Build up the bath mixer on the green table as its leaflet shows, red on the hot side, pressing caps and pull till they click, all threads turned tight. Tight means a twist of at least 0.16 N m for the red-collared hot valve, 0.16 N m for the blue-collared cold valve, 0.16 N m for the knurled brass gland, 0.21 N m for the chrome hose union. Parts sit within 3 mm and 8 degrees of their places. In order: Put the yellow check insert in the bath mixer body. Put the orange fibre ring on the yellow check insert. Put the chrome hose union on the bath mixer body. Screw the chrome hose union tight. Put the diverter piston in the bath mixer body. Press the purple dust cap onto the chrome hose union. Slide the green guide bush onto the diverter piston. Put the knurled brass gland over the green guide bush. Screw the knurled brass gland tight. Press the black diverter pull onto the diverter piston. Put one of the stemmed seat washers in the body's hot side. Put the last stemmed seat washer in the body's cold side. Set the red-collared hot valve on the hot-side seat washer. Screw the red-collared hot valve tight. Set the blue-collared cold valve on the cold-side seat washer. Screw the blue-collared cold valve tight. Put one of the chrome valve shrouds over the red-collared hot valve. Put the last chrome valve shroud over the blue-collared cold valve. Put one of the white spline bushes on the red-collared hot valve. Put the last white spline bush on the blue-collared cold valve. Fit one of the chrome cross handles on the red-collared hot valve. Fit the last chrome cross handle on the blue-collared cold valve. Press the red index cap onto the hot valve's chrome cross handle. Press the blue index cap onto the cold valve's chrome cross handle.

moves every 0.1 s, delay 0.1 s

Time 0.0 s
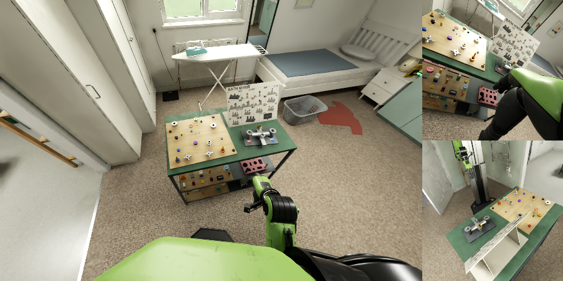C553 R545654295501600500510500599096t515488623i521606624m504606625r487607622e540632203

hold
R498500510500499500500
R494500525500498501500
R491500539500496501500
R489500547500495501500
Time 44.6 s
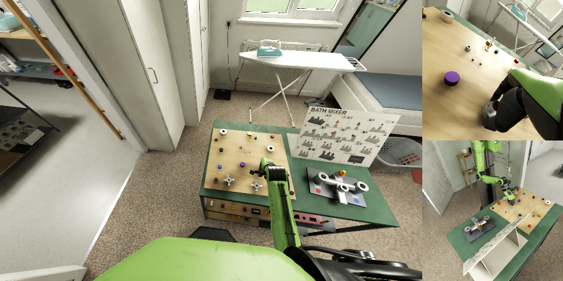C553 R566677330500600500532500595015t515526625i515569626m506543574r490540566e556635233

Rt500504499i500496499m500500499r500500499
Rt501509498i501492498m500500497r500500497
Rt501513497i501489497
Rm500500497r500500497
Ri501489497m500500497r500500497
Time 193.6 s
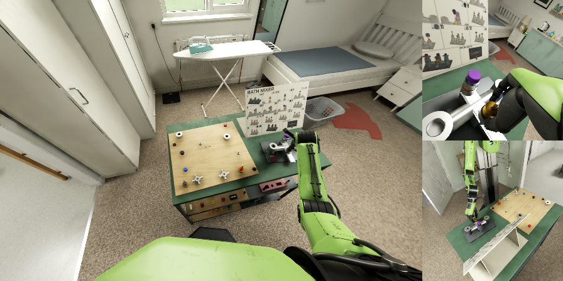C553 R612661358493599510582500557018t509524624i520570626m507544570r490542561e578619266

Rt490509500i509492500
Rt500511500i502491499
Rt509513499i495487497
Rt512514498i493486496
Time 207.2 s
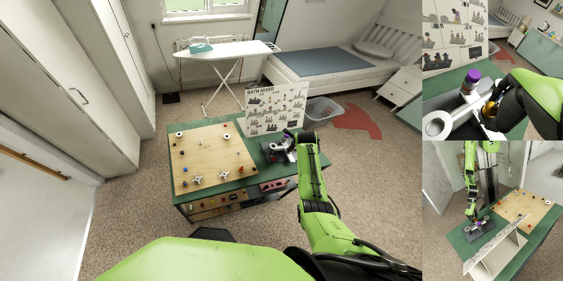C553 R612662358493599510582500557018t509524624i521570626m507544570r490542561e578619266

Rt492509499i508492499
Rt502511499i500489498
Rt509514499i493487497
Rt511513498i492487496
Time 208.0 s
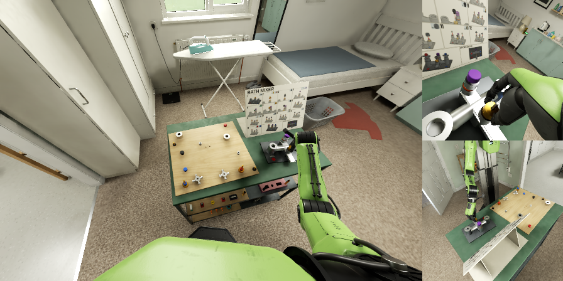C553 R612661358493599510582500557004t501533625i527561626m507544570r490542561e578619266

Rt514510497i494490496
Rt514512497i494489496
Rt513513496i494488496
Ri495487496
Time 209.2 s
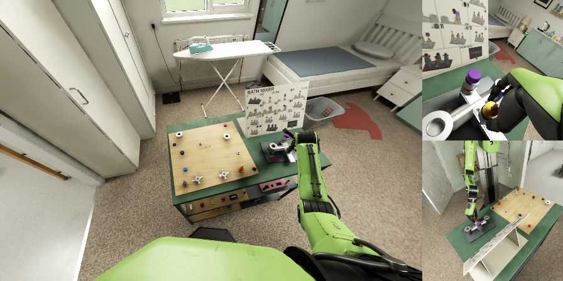C553 R612662358493599510582500557016t505525624i524569626m507544570r490542561e578619266

R500500500t498510500i503491499
Rt507513499i496488497
Rt511514498i492486496
Rt512508499i493490497
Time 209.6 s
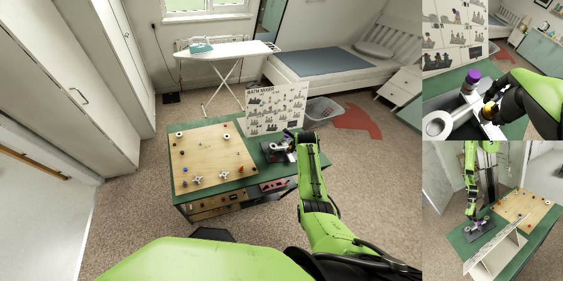C553 R612662358493599510582500557002t499535624i530559625m507544570r490542561e578619266

Rt512508499i494491497
Rt513508499i495491496
Rt512509498i494491496
Rt513510497i493490496
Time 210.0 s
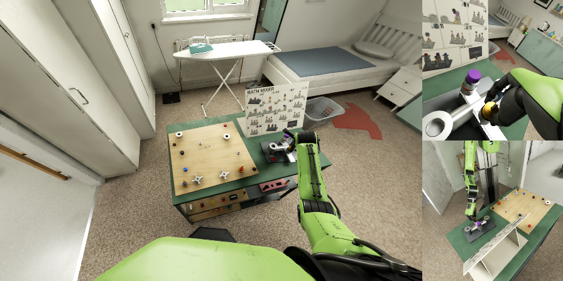C553 R612662358493599510582500557006t503532625i527561626m507544570r490542561e578619266

Rt513511496i493490496
Rt512513496i494489496
Rt512514496i496488496
hold
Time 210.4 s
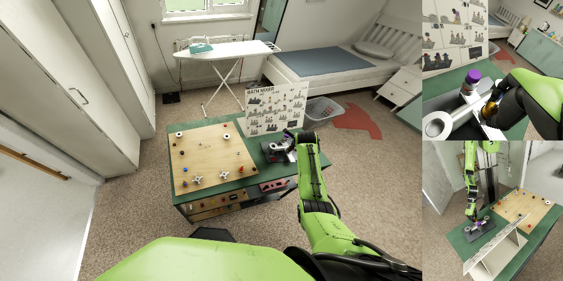C553 R612662358493599510582500557011t510528625i518565626m507544570r490542561e578619266

R499500500t503500499i498501500
Rt501497499i499504500
Rt500496499i499505500
Rt496497500i504503500
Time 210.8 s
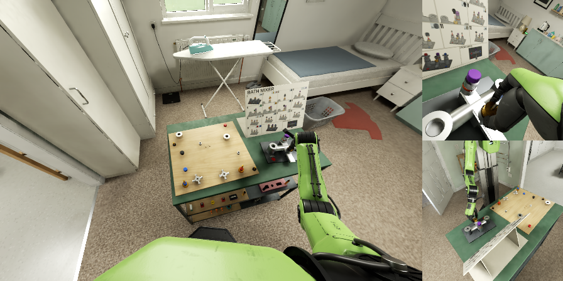C553 R612662358493599510582500557015t514526624i515568626m507544570r490542561e578619266

Rt489501500i509500500
Rt484506500i514495500
Rt486508500i513492500
Rt494509500i507491499
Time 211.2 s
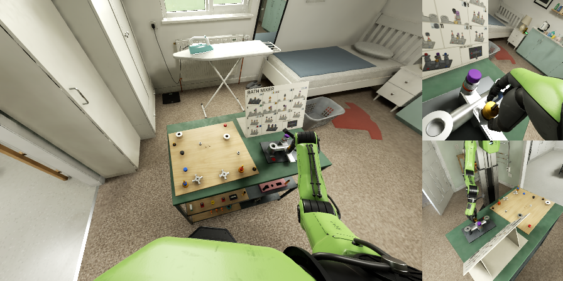C553 R612662358493599510582500557014t501527624i527567626m507544570r490542561e578619266

Rt504511500i498489498
Rt510514499i493487497
Rt513509499i493490497
hold
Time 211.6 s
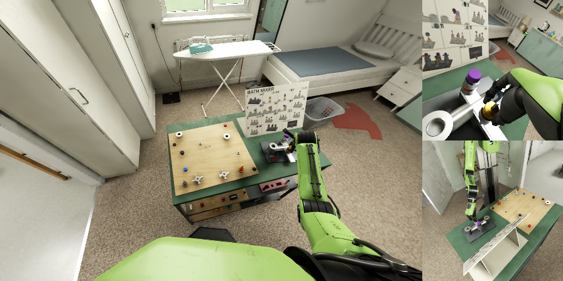C553 R612662358493599510582500557002t499534624i529559625m507544570r490542561e578619266

Rt513508499
Rt512510498i494491496
Rt512511497i493491496
Rt513511497i493490496
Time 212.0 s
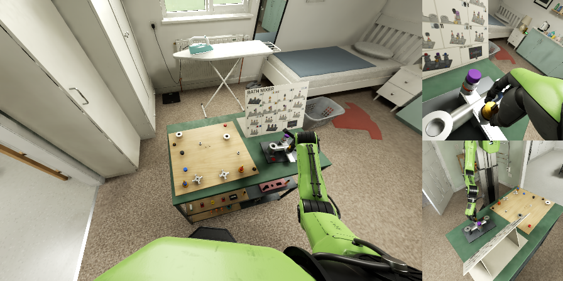C553 R612662358493599510582500557008t504531625i525562626m507544570r490542561e578619266

Rt513512496i494489496
Rt512514496i495488496
Rt511515495i496488496
Rt504500500i496501500
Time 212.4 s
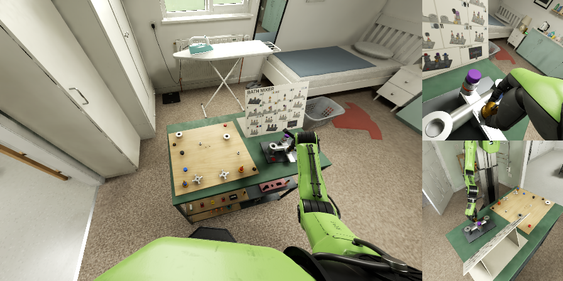C553 R612662358493599510582500557012t512528625i518565626m507544570r490542561e578619266

Rt502498499i498503500
Rt500496499i499505500
Rt498497499i502504499
Rt492499500i508501500
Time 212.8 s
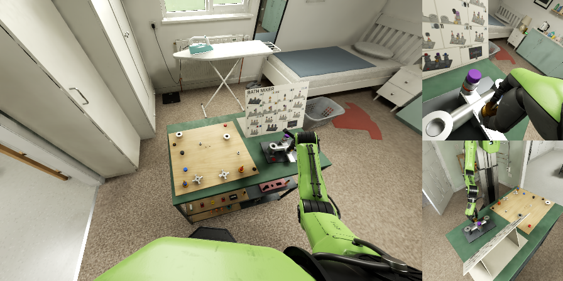C553 R612662358493599510582500557017t514525624i515569626m507544570r490542561e578619266

Rt486504500i513497500
Rt485508500i514493500
Rt490509500i509492500
Rt500510500i501490499
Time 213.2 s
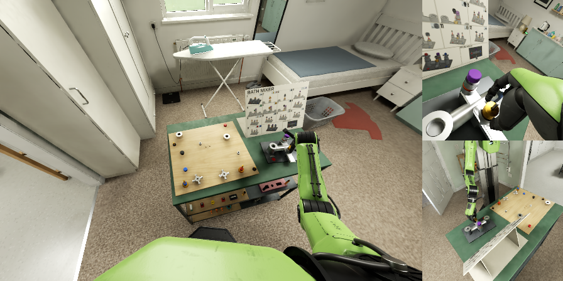C553 R612662358493599510582500557009t498530624i531564626m507544570r490542561e578619266

Rt508513499i495487497
Rt512514498i493486496
Rt512509499i494491497
Rt512508499
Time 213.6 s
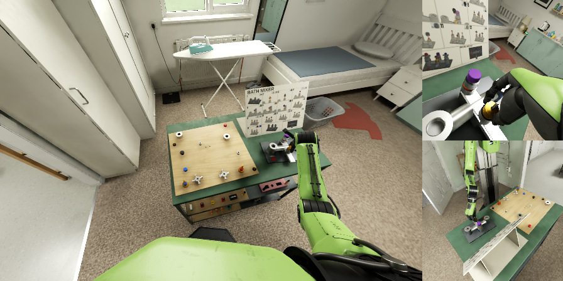C553 R612662358493599510582500557002t500535624i529559625m507544570r490542561e578619266

Rt513508499i494491497
Rt513510498i494491496
Rt513511497i494491496
Rt513512497i494490496
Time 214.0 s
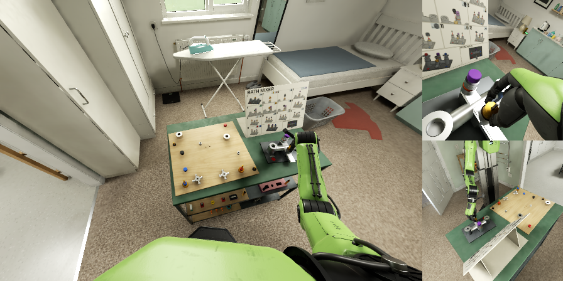C553 R612662358493599510582500557007t504531625i526562626m507544570r490542561e578619266

Rt512513496i494489496
Rt511514496i495488496
Ri496488496
Rt502499499i498502500
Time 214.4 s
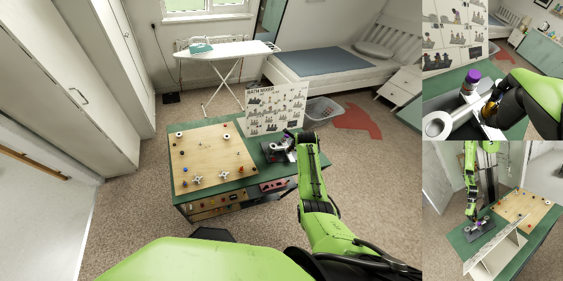C553 R612662358493599510582500557012t511528625i519565626m507544570r490542561e578619266

Rt500496499i500505500
Rt499496499i502505500
Rt495499500i505502500
Rt490502500i510498500
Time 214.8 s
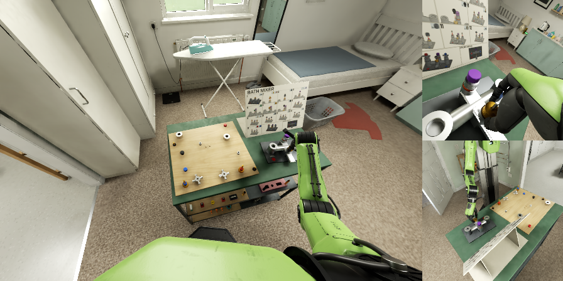C553 R612662358493599510582500557018t512524624i518570626m507544570r490542561e578619266

Rt487507500i512494500
Rt488508500i510493500
Rt496509500i503492499
Rt505512500i496489498
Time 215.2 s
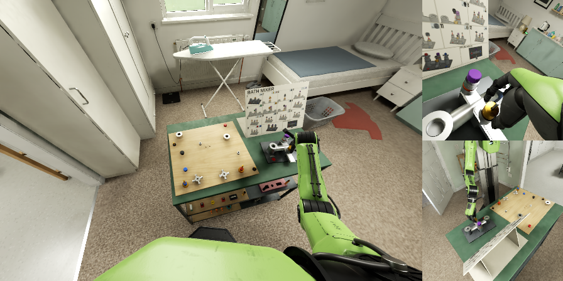C553 R612662358493599510582500557009t497530624i532564626m507544570r490542561e578619266

Rt512514498i493486496
Rt513509499i494490497
hold
hold
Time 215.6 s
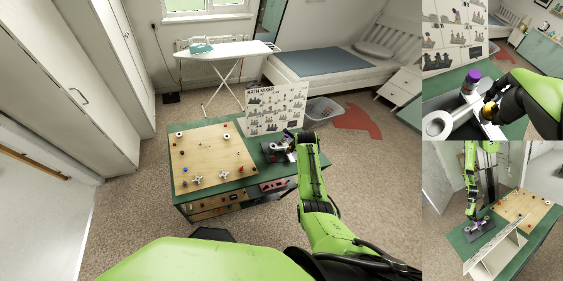C553 R612662358493599510582500557003t500534624i529560625m507544570r490542561e578619266

Rt511509499i495491497
hold
Rt511509499
hold
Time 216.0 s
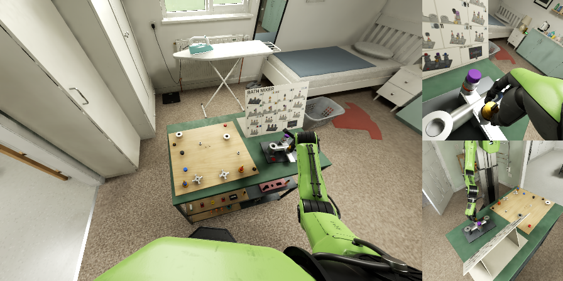C553 R612662358493599510582500557005t501533625i527561626m507544570r490542561e578619266

Ri496490496
hold
Rt508513498i496489496
Rt504507499i498494498
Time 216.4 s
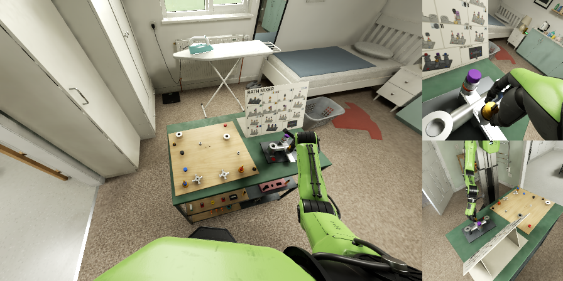C553 R612662358493599510582500557006t502532625i526561626m507544570r490542561e578619266

Rt499500500i502502500
Rt497497500i503504500
Rt501495500i500505500
Rt506494500i494506500
Rt512494500i489506500
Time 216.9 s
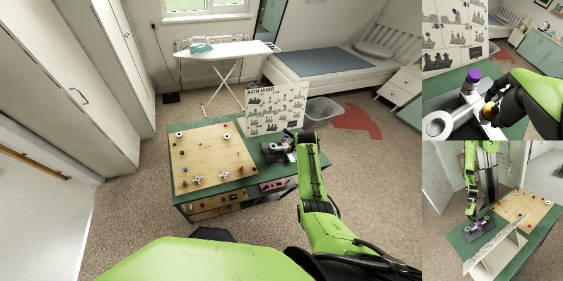C553 R612662358493599510582500557010t500530624i529565626m507544570r490542561e578619266

Rt512495500i488504500
R500500500t499501500i501499500
Rt503499500i498500500m499499504r500498503
Rt504499500i498500500m499499505r500498504
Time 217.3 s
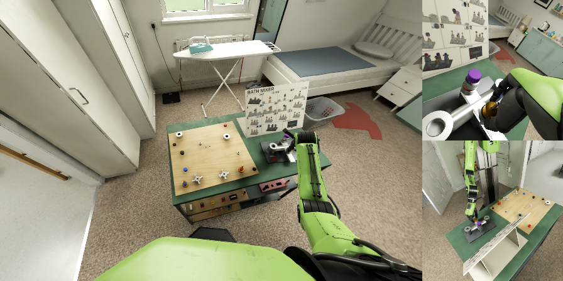C553 R612662358493599510582500557018t511524625i518570626m507544570r490542561e578619266

Rt507506500i495500500r500498504
Rt503507500i497496500
Ri499494500
Rt500500499i500493499
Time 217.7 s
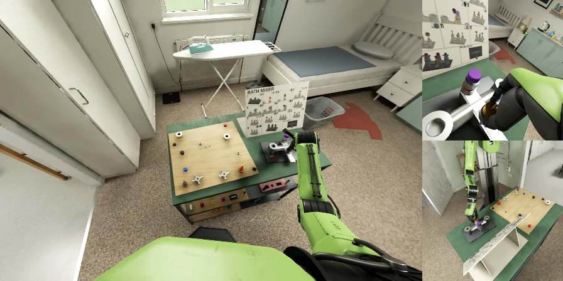C553 R612662358493599510582500557014t515527625i515569626m506543574r490540565e578619266

Rt500504499i500496499
Rt501509498i501493498m500500499r500500499
Rt501514497i501490497m500500497r500500497
Rt502516496i502488497
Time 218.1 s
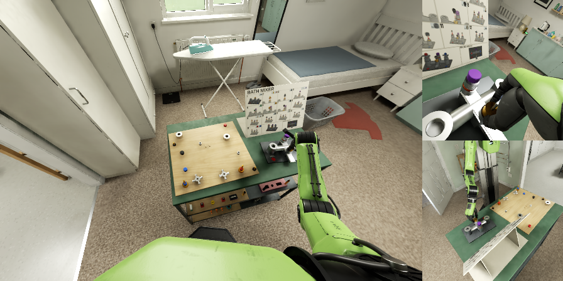C553 R612662358493599510582500557013t515527625i515567626m506543574r490540565e578619266

Rt501515496m500500497r500500497
R500500500t501514496m500500497r500500497
Rm500500497
Rm500500497r500500497
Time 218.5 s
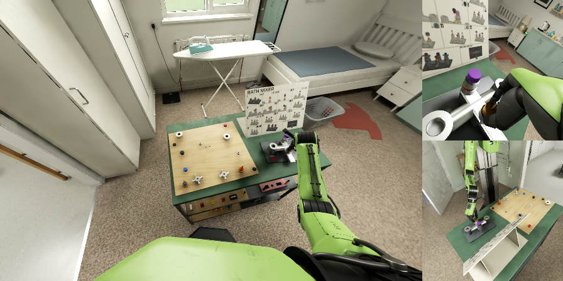C553 R612662358493599510582500557011t515529625i516567626m506543570r490540562e578619266

hold
Rt501508498i501492498m500500501r500500501
Rt500500499i500500499m500500503r500500503
Rt500495500i500505500m500500504r500500504
Rt497496500i503504500
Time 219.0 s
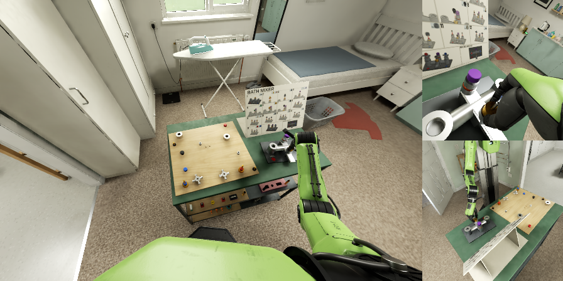C553 R612662358493599510582500557012t515528625i516567625m506543569r490540561e578619266

Rt491499500i509501500m500500503r500500502
Rt485505500i514496500r500500502
Rt485508500i514493500m500501502r500500502
Rt492509500i508492500m500501502r500500502
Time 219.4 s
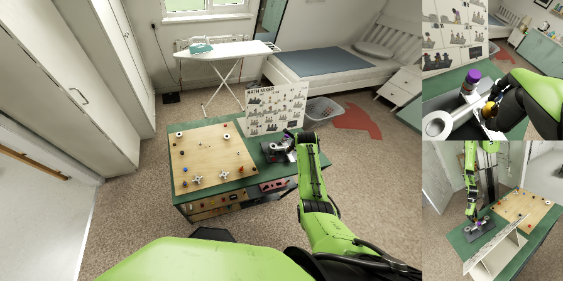C553 R612662358493599510582500557016t506526625i524569625m506543573r490540564e578619266

Rt500509500i500492500
Rt506510500i495491499r500500501
Rt508510499i494491498m500500501r500500501
Rt509506500i496494498
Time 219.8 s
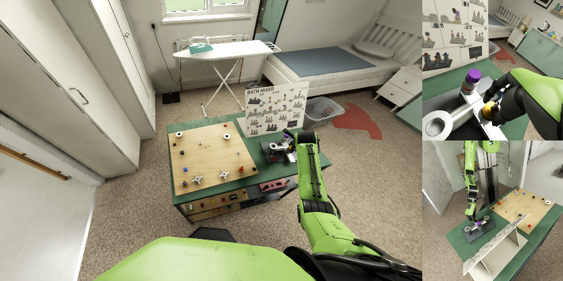C553 R612662358493599510582500557003t499534625i530560626m506544575r490540566e578619266

Ri496495498
Rt510505499i495496498r500500501
Rt511505499i494497498
Rt512505498i493496498
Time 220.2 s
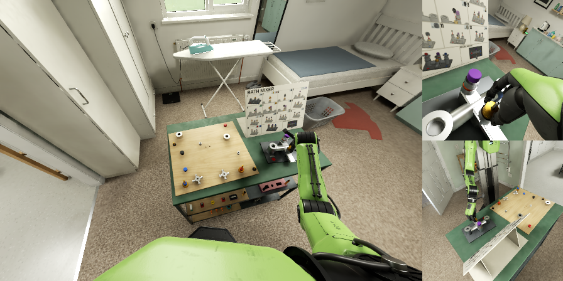C553 R612662358493599510582500557005t501533625i528561626m506544575r490540567e578619266

Rt512506498i492495498m500500501
Rt512508498i493494498
Rt511509498i494493498
hold
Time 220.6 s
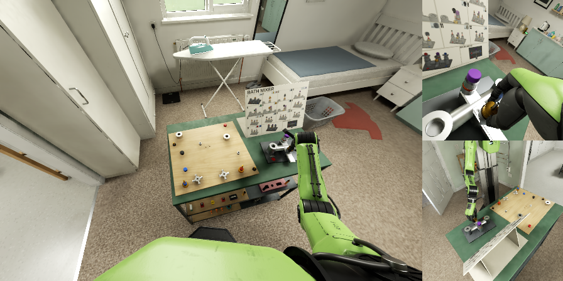C553 R612662358493599510582500557012t510528625i519565626m506544576r490540567e578619266

Rt504500499i498503500
Rt502497499i499505500
Rt500497499i500505500
Rt494498500i506503500
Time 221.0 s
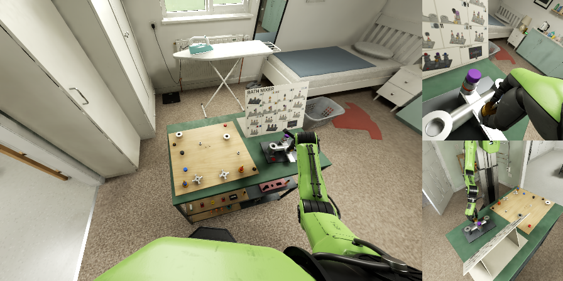C553 R612662358493599510582500557016t516526625i515569626m506544576r490540567e578619266

Rt487502500i513498500
Rt483507500i516493500
Rt488509500i512491500
Rt496509500i504492500
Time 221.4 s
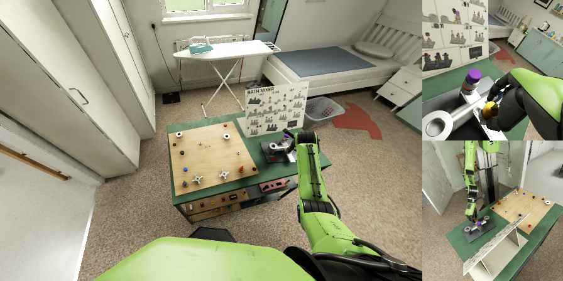C553 R612662358493599510582500557015t504527625i527568626m506544576r490540567e578619266

Rt504510500i497491499
Rt507510499i494491498
Rt508507500i495494498
Rt508506499i496495498
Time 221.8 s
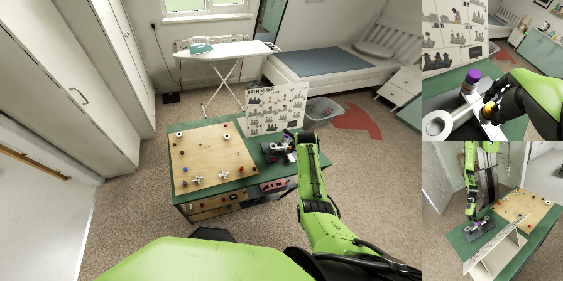C553 R612662358493599510582500557003t500534625i530560626m506544576r490540567e578619266

Rt509505499i495496498
Rt510505499i494496498
Rt511505499i493497498
Rt512506498i493496498
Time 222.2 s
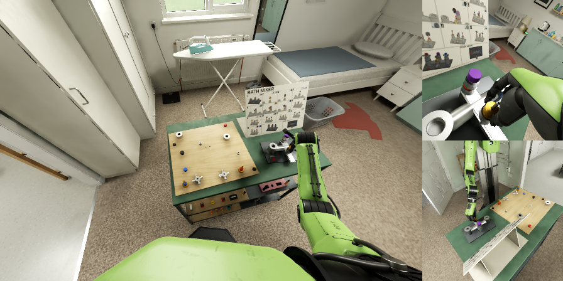C553 R612662358493599510582500557007t503531625i526562626m506544576r490540567e578619266

Rt512508498i493495498
Rt511509497i494493498
Rt509510497i496493498
Rt504501499i497501500
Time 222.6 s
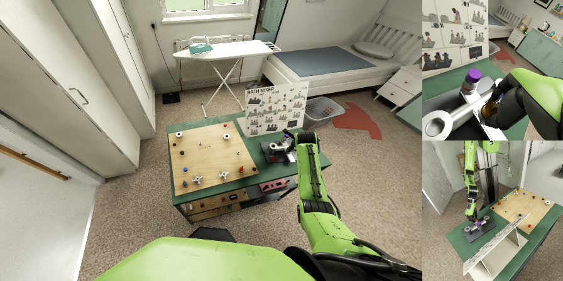C553 R612662358493599510582500557012t512528625i518566626m506544576r490540567e578619266

Rt502498500i498504500
Rt501497500i499505500
Rt497498500i504504500
Rt489501500i510500500
